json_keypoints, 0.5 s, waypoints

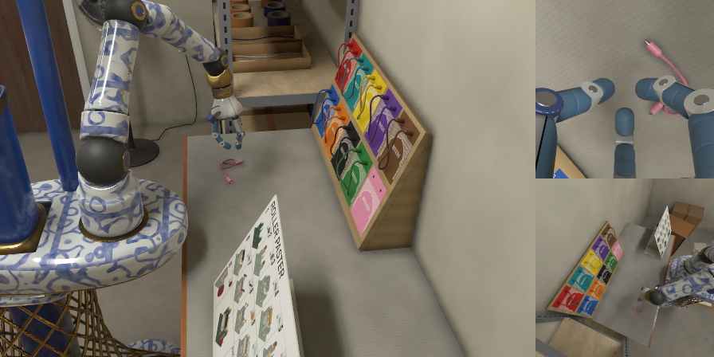R 395 349 134, 15 -17 -97, -48 85 -23, 22, tips 0 -19 146, 16 10 146, -17 10 146. Base. Camera 327 -1026 963, 10 81 -57, 99 -12 -1
{"arm": {"points": [376.2, 369.2, 250.7, 404.8, 330.7, 138.7, 384.6, 366.3, 129.2], "thumb": [0.0, -18.6, 146.4], "index": [16.2, 9.7, 146.1], "middle": [-17.0, 9.7, 146.4]}, "base": [0.0, 0.0, 0.000]}

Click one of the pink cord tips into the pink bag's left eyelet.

{"arm": {"points": [335.9, 439.7, 168.0, 366.6, 361.2, 80.1, 353.9, 393.8, 56.6], "index": [16.8, 9.9, 146.1], "middle": [-17.1, 9.8, 146.4]}, "base": [0.0, -0.1, 0.000]}
